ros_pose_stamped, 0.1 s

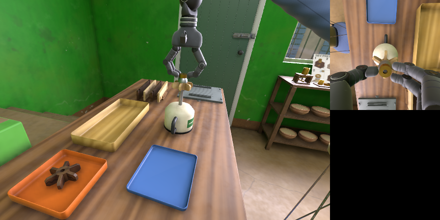R 745 -82 237, -1 1 -100, 100 4 -1, 29, tips 0 -27 159, 15 26 160, -15 25 161. Camera 586 527 394, 32 -84 -45, -93 -38 5
pose: {position: {x: 0.7455, y: -0.0821, z: 0.2372}, orientation: {x: -0.693, y: -0.721, z: -0.001, w: 0.006}}
gripper: {position: 0.0293}
thumb: {thumb_x: 0.0000, thumb_y: -0.0266, thumb_z: 0.1586}
index: {index_x: 0.0152, index_y: 0.0256, index_z: 0.1601}
middle: {middle_x: -0.0152, middle_y: 0.0247, middle_z: 0.1605}

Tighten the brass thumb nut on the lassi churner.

pose: {position: {x: 0.7457, y: -0.0818, z: 0.2371}, orientation: {x: -0.693, y: -0.721, z: -0.001, w: 0.006}}
thumb: {thumb_x: 0.0000, thumb_y: -0.0265, thumb_z: 0.1587}
index: {index_x: 0.0152, index_y: 0.0247, index_z: 0.1601}
middle: {middle_x: -0.0152, middle_y: 0.0248, middle_z: 0.1604}
